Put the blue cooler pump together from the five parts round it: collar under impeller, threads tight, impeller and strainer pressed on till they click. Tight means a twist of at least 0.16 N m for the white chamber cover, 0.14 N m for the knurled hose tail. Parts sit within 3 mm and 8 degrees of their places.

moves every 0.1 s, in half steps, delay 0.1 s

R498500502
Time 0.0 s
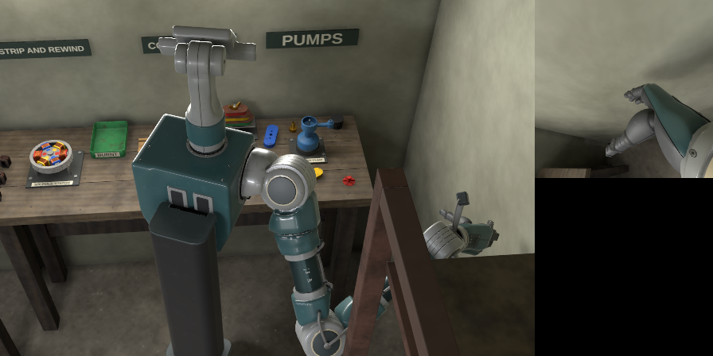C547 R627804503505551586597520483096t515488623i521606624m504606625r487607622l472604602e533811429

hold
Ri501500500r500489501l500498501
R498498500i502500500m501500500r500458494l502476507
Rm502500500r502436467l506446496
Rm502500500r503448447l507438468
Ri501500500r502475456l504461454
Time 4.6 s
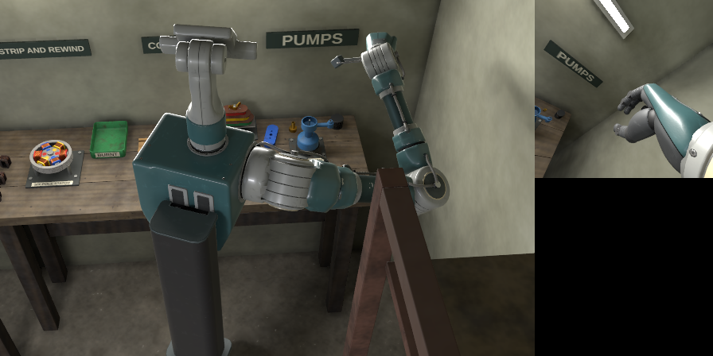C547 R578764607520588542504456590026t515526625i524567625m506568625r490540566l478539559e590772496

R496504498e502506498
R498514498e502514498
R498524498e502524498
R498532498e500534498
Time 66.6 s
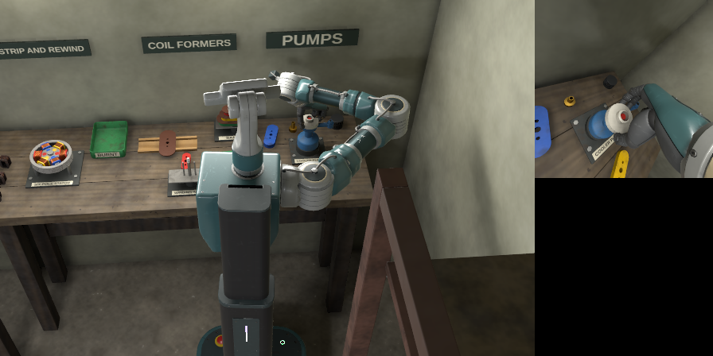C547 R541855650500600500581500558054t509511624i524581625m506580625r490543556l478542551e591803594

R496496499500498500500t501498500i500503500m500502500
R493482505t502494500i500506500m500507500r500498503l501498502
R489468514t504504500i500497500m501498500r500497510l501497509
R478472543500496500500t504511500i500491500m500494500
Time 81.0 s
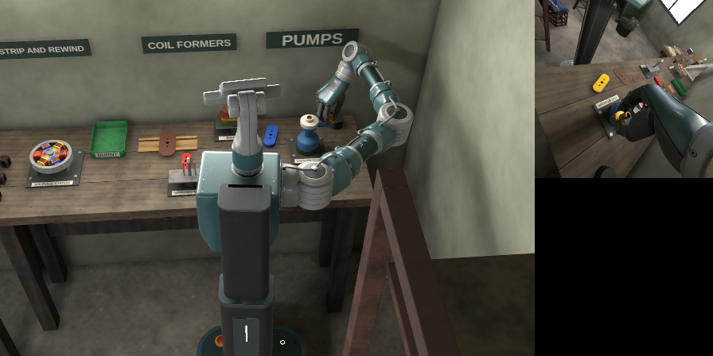C547 R558854652500600500421500439021t515529624i524565625m506564625r490540566l479539560e593808592

R499500496502584498500r500500497l501500497
R499500496502606498500t502514496i499493498r500500497l501501497
R499500496500616500500t503517495i499492498m500492497e561496412
R498500498500616500500t504519494i498491498m500491497r500500497l500500498
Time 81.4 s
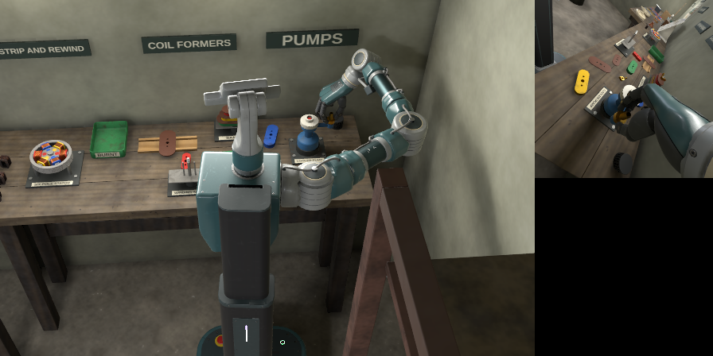C547 R558854652501600500400501490018t513530624i524564625m506563625r490540562l479539556e603808580

R498500498502606500500r500500497l500500498
R496502497502596500500t504519494i498491497m499490496l500500498
R496502497502592500500r500501497l500501498
R496502497502588498500
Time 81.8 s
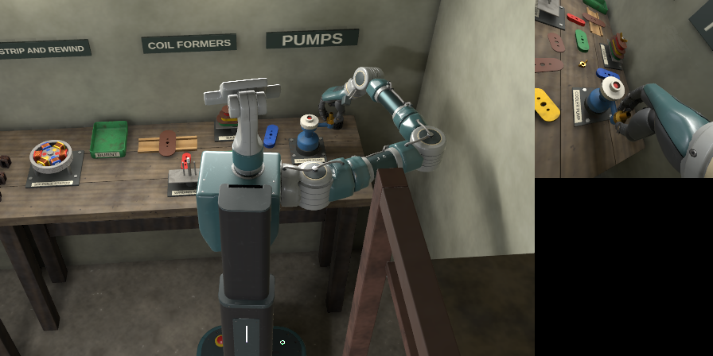C547 R558854652500600499422500562018t514531624i524564625m506563625r490540559l479540553e612806565

R498500498500584498500e505488485
R498500498500586498500m500491497r500501499l500501499
R498500500500588498500
R498500500500592500500t503518494m500492497r500501499l500501499
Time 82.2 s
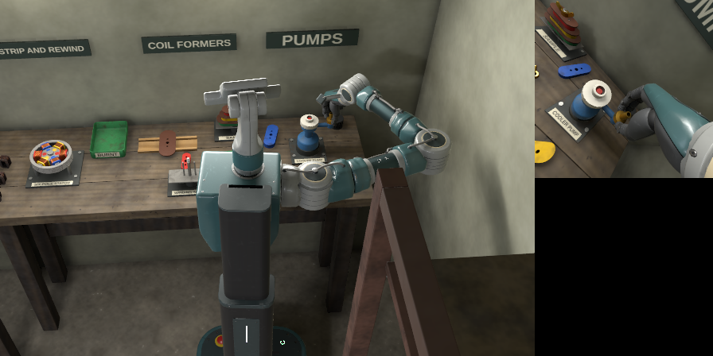C547 R558854651500600500472500596018t514531624i524564625m506563625r490541557l478541552e613804562

R498500500500602500500t504519493r499501499
R498500500500612498500
R498500500500618498500t503519494r500501499
R498500500500616498500
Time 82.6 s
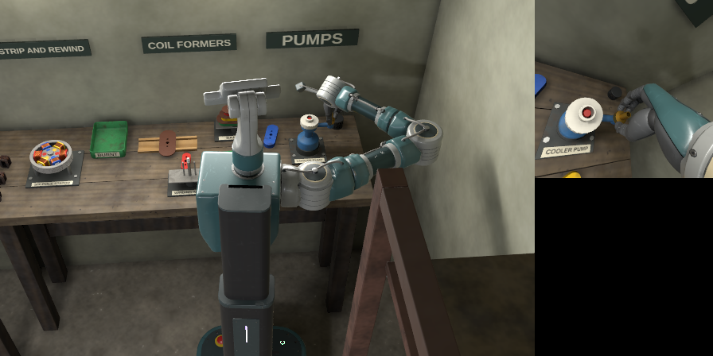C547 R558854651499600500543501590018t515531624i524564625m506562625r490542556l478542551e608804572

R498498500500600498500
R498498500500578498500
R498498498500544498500
R498498498498516500500
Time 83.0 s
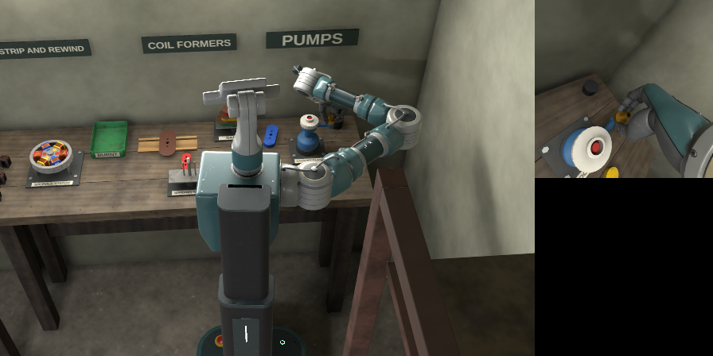C547 R558854652500600501591500540018t513530624i524564625m506562625r490543556l478542551e598806587

hold
hold
Rt503515496i499493499m500494498
Rt501505499i500498499m500498499
R498498498500498500500t500499500i500501500m500501500
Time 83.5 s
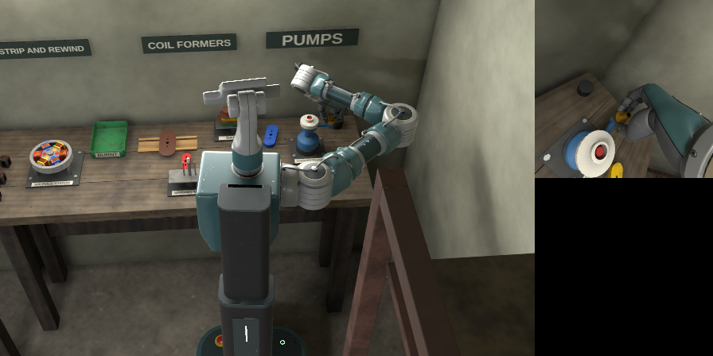C547 R558854651500600500594500534019t514530624i524564625m506563625r490543556l478542551e596806589

R498498498500492500500t500499500m500501500
R498498498500472500500t500498500i500502500m500502500
R498500498500446500500t500498500i500502500m500503500
R498500498500416500500t500495500i500506500m500507500r500499502l500499501
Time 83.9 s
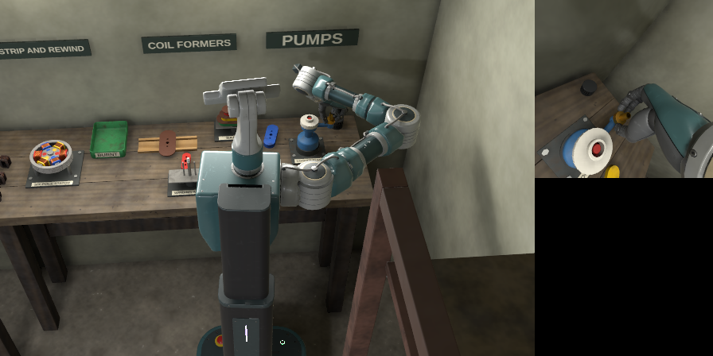C547 R558854652500600500585500552024t514527624i524566625m506565625r490543556l478542551e600806585

R498500498500396500500t501494500i500504500r500497503
R498500498500386502500t501496500r500499505l501498505
R498498498500384502500t501499500r500499504
R496498497502392502500m501500500r500500507l501498504
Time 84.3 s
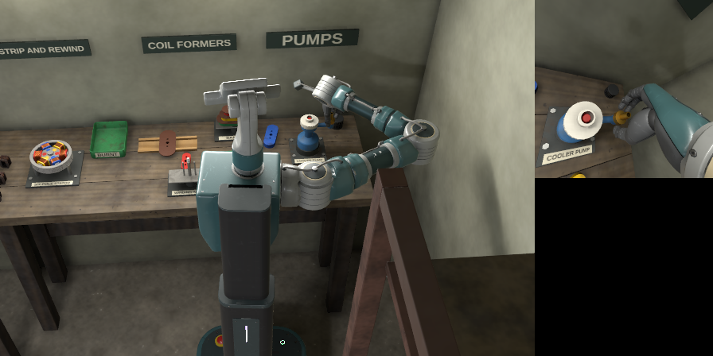C547 R558854651500600499523501597033t515522624i524570625m506571625r490541560l479540555e610807568

R496498499502402502500l500499505
R498498500502410502500
R498498500502414502500
R498498500500416502500
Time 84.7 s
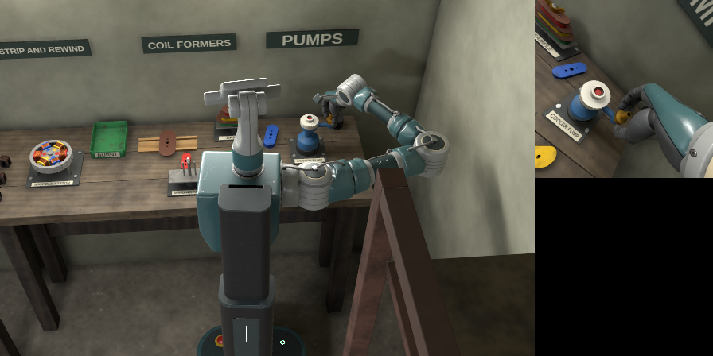C547 R558854651501600500458501591033t515522624i524570625m507571625r490540565l478539559e613808561

R498498500500414502500r500500501
R498498500500410500500
R496498499502408500500e481494545
R496498499500398502500
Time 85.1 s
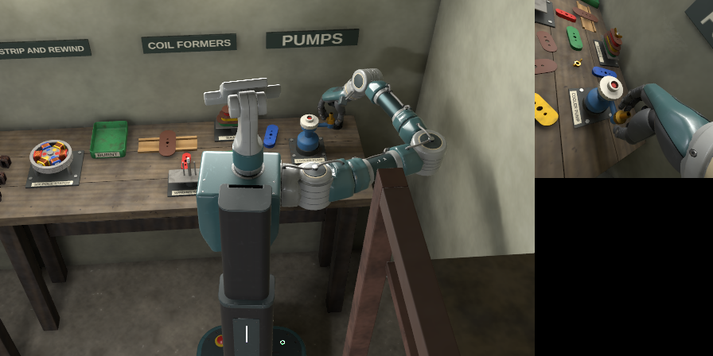C547 R558854652501600499417501555033t515522624i524570625m507571625r490540566l478539560e612809565

R496496497500388500500
R494500497500382500500
R496500497500386502500t500503500i500499501m500497500e434494591
R496498497498402502500t500506500i500497501m500495500
